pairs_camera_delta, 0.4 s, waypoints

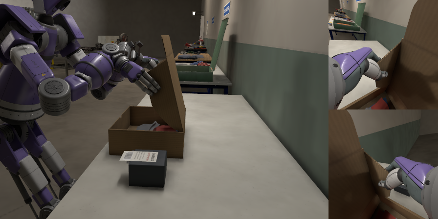R -32 -81 1033, 73 63 26, 19 17 -97, 0, tips 17 40 125, 21 56 126, 5 51 126, -13 52 121. L 2 -165 1359, 70 71 -6, -38 30 -88, 0, tips 17 -41 124, 21 -58 127, 4 -52 124, -12 -49 121. Base. Camera 1251, 1 -97 -25

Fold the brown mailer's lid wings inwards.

R: position x=-8 y=+6 z=+4 rotation rx=-0.6 ry=+0.1 rz=-2.7 thumb thumb_x=-3 thumb_y=+11 thumb_z=-5 index index_x=+0 index_y=-8 index_z=-2 middle middle_x=+0 middle_y=-6 middle_z=-3 ring ring_x=+0 ring_y=+0 ring_z=+0 | L: position x=-9 y=+9 z=-1 rotation rx=-0.3 ry=+1.2 rz=-2.0 grip=+1 thumb thumb_x=-2 thumb_y=-8 thumb_z=-3 index index_x=-1 index_y=+12 index_z=-4 middle middle_x=-1 middle_y=+2 middle_z=-1 ring ring_x=+0 ring_y=+0 ring_z=+0 | base forward=-1 left=+0 turn_left=+0.0
